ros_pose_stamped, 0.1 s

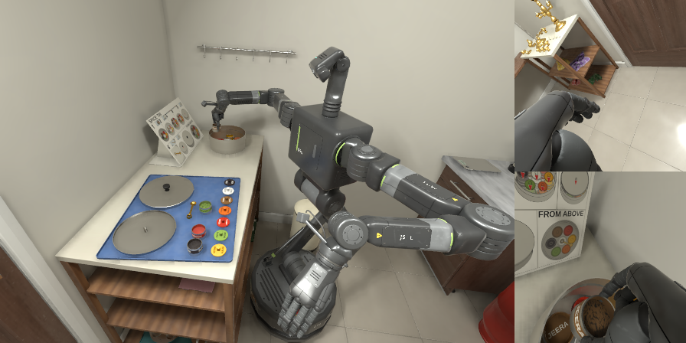R 244 -696 153, 1 1 -100, -1 -100 -1, 32, tips 15 15 124, 15 77 125, 6 45 63, -10 43 56, -22 42 51. L 376 451 168, 0 0 -100, -94 -34 0, 96, tips 15 12 123, 21 -106 124, 4 -106 125, -13 -107 122, -28 -104 102. Base. Camera 620 681 747, -37 -75 -55, -91 41 5
right_pose: {position: {x: 0.2441, y: -0.6962, z: 0.1535}, orientation: {x: -1.000, y: 0.003, z: -0.003, w: 0.004}}
right_gripper: {position: 0.0315}
right_thumb: {thumb_x: 0.0149, thumb_y: 0.0145, thumb_z: 0.1244}
right_index: {index_x: 0.0147, index_y: 0.0771, index_z: 0.1253}
right_middle: {middle_x: 0.0064, middle_y: 0.0450, middle_z: 0.0625}
right_ring: {ring_x: -0.0100, ring_y: 0.0430, ring_z: 0.0560}
right_little: {little_x: -0.0219, little_y: 0.0421, little_z: 0.0511}
left_pose: {position: {x: 0.3765, y: 0.4511, z: 0.1683}, orientation: {x: 0.818, y: -0.575, z: 0.002, w: 0.001}}
left_gripper: {position: 0.0960}
left_thumb: {thumb_x: 0.0151, thumb_y: 0.0120, thumb_z: 0.1231}
left_index: {index_x: 0.0211, index_y: -0.1057, index_z: 0.1242}
left_middle: {middle_x: 0.0040, middle_y: -0.1062, middle_z: 0.1253}
left_ring: {ring_x: -0.0125, ring_y: -0.1069, ring_z: 0.1216}
left_little: {little_x: -0.0281, little_y: -0.1044, little_z: 0.1022}
base: {forward: 0.0000, left: 0.0000, turn_left: 0.000}

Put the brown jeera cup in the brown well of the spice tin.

right_pose: {position: {x: 0.2434, y: -0.6977, z: 0.1464}, orientation: {x: -1.000, y: 0.004, z: -0.001, w: 0.000}}
right_gripper: {position: 0.0165}
right_thumb: {thumb_x: 0.0149, thumb_y: 0.0355, thumb_z: 0.1204}
right_index: {index_x: 0.0170, index_y: 0.0562, index_z: 0.1213}
right_ring: {ring_x: -0.0101, ring_y: 0.0432, ring_z: 0.0558}
right_little: {little_x: -0.0215, little_y: 0.0421, little_z: 0.0512}
left_pose: {position: {x: 0.3766, y: 0.4512, z: 0.1682}, orientation: {x: 0.818, y: -0.575, z: 0.002, w: 0.002}}
